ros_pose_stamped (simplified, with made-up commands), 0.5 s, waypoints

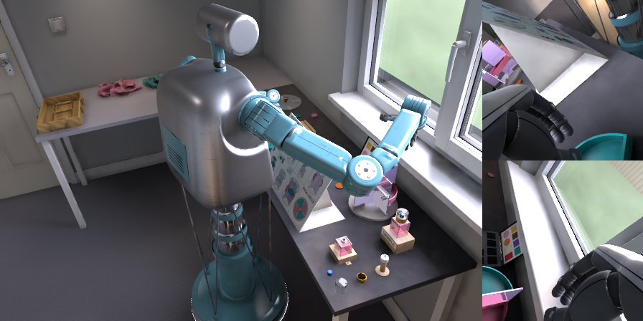R 521 -389 1062, 0 0 -100, 90 43 0, 15, tips 15 32 125, 21 62 125, 4 62 125. L 433 224 793, 0 0 -100, 22 98 0, 19, tips 15 -30 124, 21 -63 125, 4 -64 125. Base. Camera -503 -1046 1844, 40 71 -58, 84 -54 -8
right_pose: {position: {x: 0.5205, y: -0.3889, z: 1.0625}, orientation: {x: -0.536, y: -0.844, z: -0.002, w: 0.001}}
right_gripper: {position: 0.0152}
right_thumb: {thumb_x: 0.0153, thumb_y: 0.0318, thumb_z: 0.1245}
right_index: {index_x: 0.0209, index_y: 0.0618, index_z: 0.1251}
right_middle: {middle_x: 0.0040, middle_y: 0.0622, middle_z: 0.1253}
left_pose: {position: {x: 0.4330, y: 0.2239, z: 0.7931}, orientation: {x: 0.109, y: 0.994, z: 0.001, w: 0.000}}
left_gripper: {position: 0.0187}
left_thumb: {thumb_x: 0.0153, thumb_y: -0.0300, thumb_z: 0.1240}
left_index: {index_x: 0.0211, index_y: -0.0630, index_z: 0.1252}
left_middle: {middle_x: 0.0043, middle_y: -0.0645, middle_z: 0.1251}
base: {forward: 0.0000, left: 0.0000, turn_left: 0.000}

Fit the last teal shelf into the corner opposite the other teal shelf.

right_pose: {position: {x: 0.5204, y: -0.3887, z: 1.0626}, orientation: {x: -0.535, y: -0.845, z: -0.003, w: 0.001}}
right_gripper: {position: 0.0154}
right_thumb: {thumb_x: 0.0154, thumb_y: 0.0323, thumb_z: 0.1246}
right_index: {index_x: 0.0209, index_y: 0.0622, index_z: 0.1251}
right_middle: {middle_x: 0.0040, middle_y: 0.0616, middle_z: 0.1253}
left_pose: {position: {x: 0.4333, y: 0.2235, z: 0.7703}, orientation: {x: 0.109, y: 0.994, z: 0.001, w: 0.001}}
left_gripper: {position: 0.0183}
left_thumb: {thumb_x: 0.0154, thumb_y: -0.0301, thumb_z: 0.1239}
left_index: {index_x: 0.0211, index_y: -0.0635, index_z: 0.1252}
left_middle: {middle_x: 0.0043, middle_y: -0.0632, middle_z: 0.1253}
base: {forward: 0.0001, left: 0.0002, turn_left: 0.000}
